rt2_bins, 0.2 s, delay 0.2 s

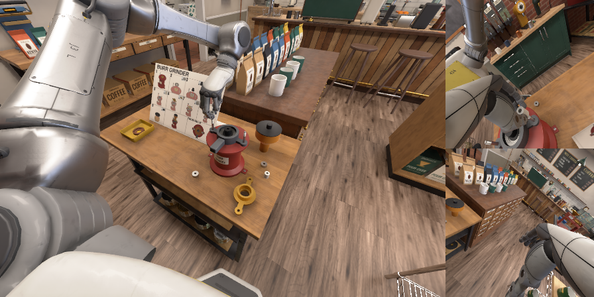R 406 -389 444, 0 0 -100, 100 0 0, 104, tips 9 -10 133, 25 112 135, 7 113 135, -11 113 131. L 553 271 232, -2 0 -100, 99 -14 -2, 10, tips 16 -37 134, 26 -63 135, 7 -63 135, -11 -47 60. Base. Head 25 45. Camera 128 33 546, 64 30 -71, 42 -91 0

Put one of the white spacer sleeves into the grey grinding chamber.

0 128 128 128 128 128 128 0 128 128 128 128 128 128 128 128 128 128 128 128 128 128 123 128 128 128 255 128 128 128 128 128 128 128 128 128 128 128 128 128 128 128 128 128
